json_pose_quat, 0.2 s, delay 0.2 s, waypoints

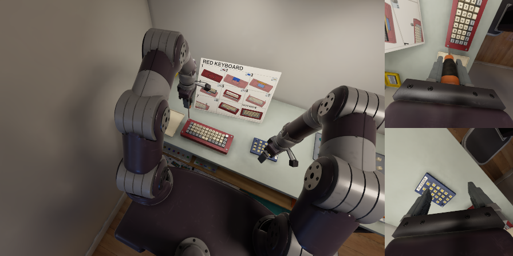R 421 -183 974, -1 0 -100, -78 63 1, 88. L 487 265 1060, 0 -1 -100, -100 -1 0, 30. Base. Head 24 60. Camera 5 28 1751, 45 20 -87, 41 -91 0
{"right": {"position": [0.421, -0.183, 0.974], "rotation": [0.003, 0.431, -0.902, -0.003], "gripper": 0.088}, "left": {"position": [0.487, 0.265, 1.060], "rotation": [0.003, 0.711, -0.703, 0.001], "gripper": 0.030}, "base": [0.000, 0.000, 0.000], "head": [0.420, 1.050]}

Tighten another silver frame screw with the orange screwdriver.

{"right": {"position": [0.420, -0.182, 0.974], "rotation": [0.005, 0.435, -0.900, 0.001]}, "left": {"position": [0.489, 0.265, 1.060], "rotation": [-0.001, 0.739, -0.674, 0.002], "gripper": 0.000}, "base": [0.000, 0.000, 0.001], "head": [0.415, 1.051]}
